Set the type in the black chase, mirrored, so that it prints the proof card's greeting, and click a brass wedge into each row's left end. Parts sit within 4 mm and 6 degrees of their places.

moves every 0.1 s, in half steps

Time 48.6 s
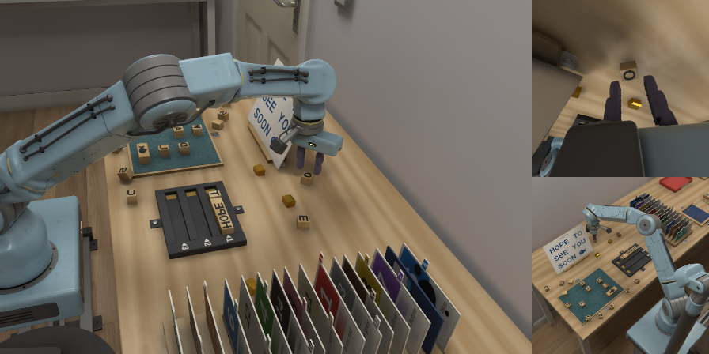C535 R528653472500600499588500452030e463585424

R498512499503500499500
R498524499
R499528497
R500522500
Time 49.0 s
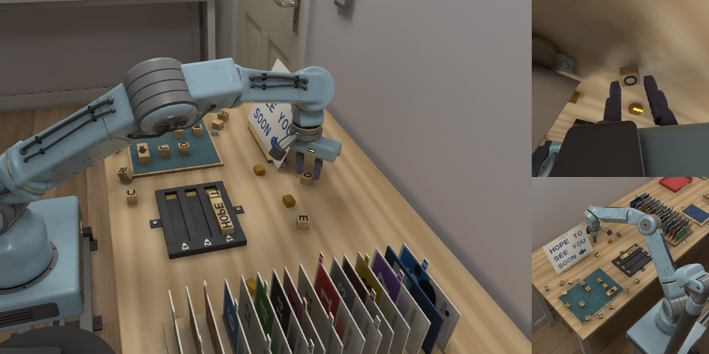C535 R527657471500600501588500452030e463586423

R500514500
R500508500
hold
hold
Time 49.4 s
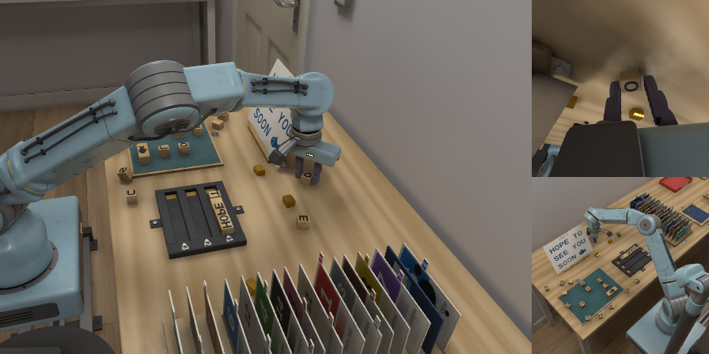C535 R527659471500600501588500452030e464587422

hold
R500500500500498500489
hold
hold
hold
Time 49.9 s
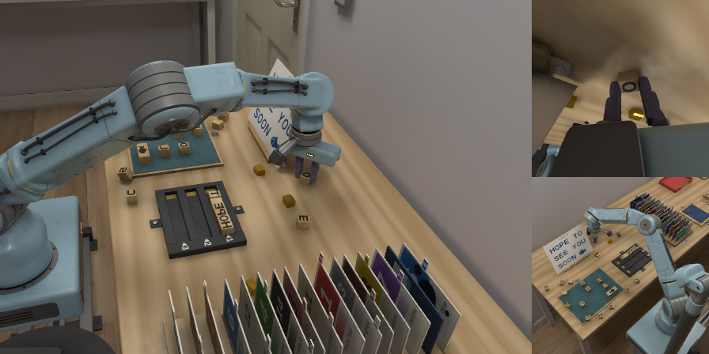C535 R527659471500600501588500453024e464587422

hold
R500500500500500500494
R500490500
R500470500
